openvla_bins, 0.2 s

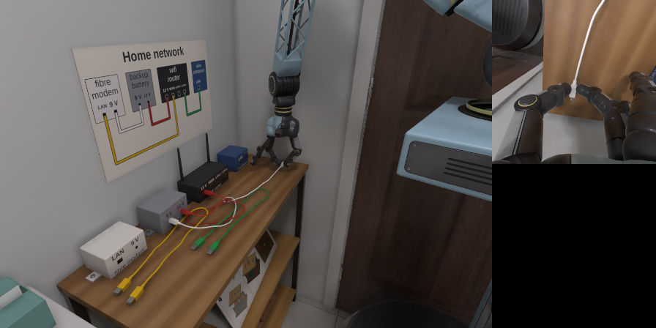R 133 -11 1037, 4 91 42, -94 -11 31, 7, tips 0 -17 175, 30 102 173, 0 14 177, -30 102 173. Camera 483, -2 -90 -43

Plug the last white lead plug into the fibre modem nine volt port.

128 124 126 128 128 128 0 128 128 128 128 127 128 128 128 128 128 127 129
